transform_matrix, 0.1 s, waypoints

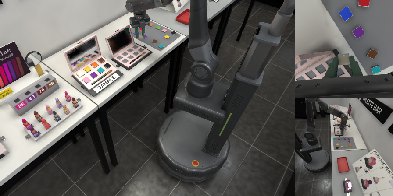R 503 -101 928, 0 -1 -100, -66 -75 1, 28. Camera -49 921 1708, 28 -58 -77, -89 -45 1
matrix: 0.754 -0.657 -0.003 0.503 -0.657 -0.754 -0.011 -0.101 0.005 0.010 -1.000 0.928; gripper: 0.028

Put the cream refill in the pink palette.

matrix: 0.897 -0.442 -0.001 0.523 -0.442 -0.897 0.002 0.001 -0.002 -0.001 -1.000 0.928; gripper: 0.026
